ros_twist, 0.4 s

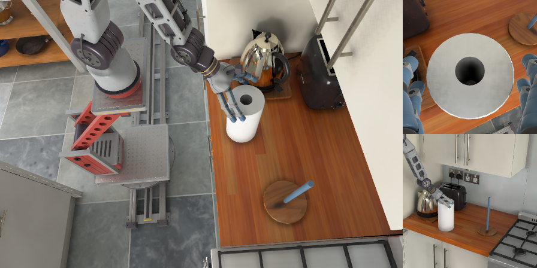R 609 -191 227, 62 -26 -74, -40 -92 0, 126, tips 19 -74 146, 18 74 147, -18 74 147, -18 -74 147. Camera 489 -616 924, -3 41 -91, 99 -8 -7

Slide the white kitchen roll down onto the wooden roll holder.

twist: {linear: {x: 0.011, y: -0.004, z: -0.084}, angular: {x: 0.00, y: 0.03, z: 0.02}}
gripper: {position: 0.119}
thumb: {thumb_x: 0.000, thumb_y: 0.011, thumb_z: 0.004}
index: {index_x: 0.000, index_y: -0.012, index_z: 0.005}
middle: {middle_x: 0.000, middle_y: -0.011, middle_z: 0.005}
ring: {ring_x: 0.000, ring_y: 0.010, ring_z: 0.004}
